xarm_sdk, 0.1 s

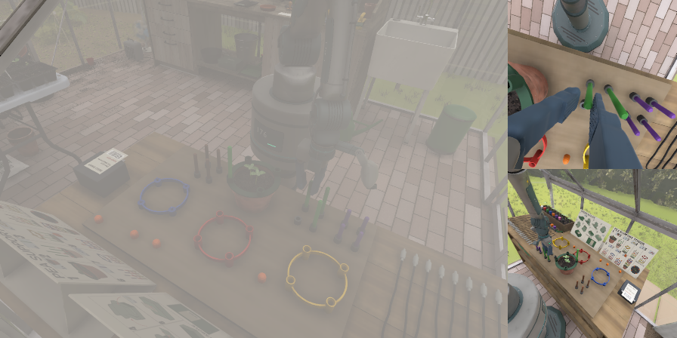R 312 303 935, 0 0 -100, -22 98 0, 21. Base. Camera 885 570 1533, -57 -49 -66, -68 73 4
arm.set_servo_cartesian([312.5, 302.7, 935.2, -179.9, 0.0, -167.3])
arm.set_gripper_position(203)
base.move(0.0, 0.0, 0.0)

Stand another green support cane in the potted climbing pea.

arm.set_servo_cartesian([312.4, 302.0, 933.3, -180.0, 0.1, -167.3])
base.move(0.1, 0.2, 0.0)
